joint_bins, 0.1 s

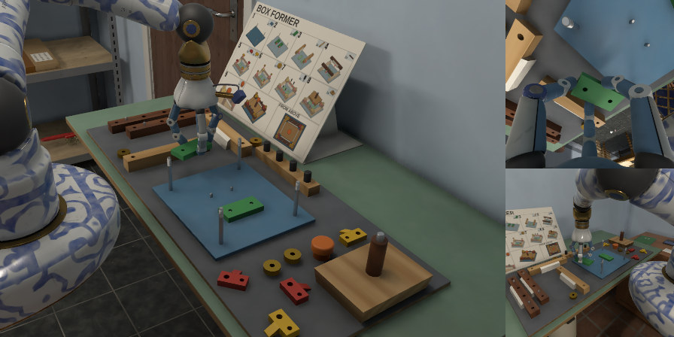R joints -75 67 -82 115 72 73 131, 451 142 83, 1 0 -100, -97 -24 -1, 43, tips 0 -31 147, 26 14 147, -26 14 147. Torso joints 580. Base. Camera 1 -744 609, 48 71 -51, 84 -54 3

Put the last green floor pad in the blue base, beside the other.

138 127 128 131 128 127 125 52 128 128 128 128 128 128 128 128 128 128 128 128 128
